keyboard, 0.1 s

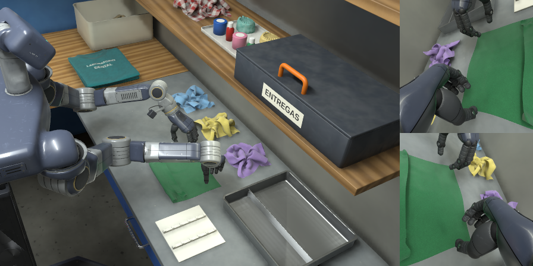R 72 1076 1126, 0 100 0, 17 0 98, 38, tips 15 20 124, 21 73 125, 4 73 125, -13 74 121, -28 76 109. L -27 1077 1306, -1 100 0, -91 0 42, 38, tips 15 -20 124, 21 -73 126, 4 -74 125, -12 -74 122, -28 -76 109. Base. Camera 1126, 2 62 79, 100 -4 0

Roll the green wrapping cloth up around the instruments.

R> d3 f1 w3 q4 L> d4 f1 w1 e4 x1
